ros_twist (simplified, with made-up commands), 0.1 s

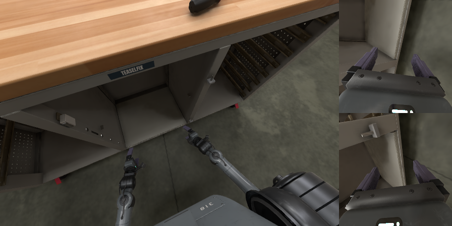R 370 -225 262, 74 16 -66, -67 -1 -75, 94. L 365 189 263, 74 -16 -66, -66 -1 -75, 94. Base. Camera 215 -23 1118, 38 -16 -91, -38 -93 0

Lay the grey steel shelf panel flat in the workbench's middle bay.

right_twist: {linear: {x: 0.000, y: 0.000, z: 0.000}, angular: {x: 0.00, y: 0.00, z: 0.00}}
right_gripper: {position: 0.094}
left_twist: {linear: {x: -0.006, y: 0.004, z: 0.005}, angular: {x: 0.00, y: 0.00, z: 0.00}}
left_gripper: {position: 0.094}
cmd_vel: {linear: {x: 0.000, y: 0.000}, angular: {z: 0.00}}
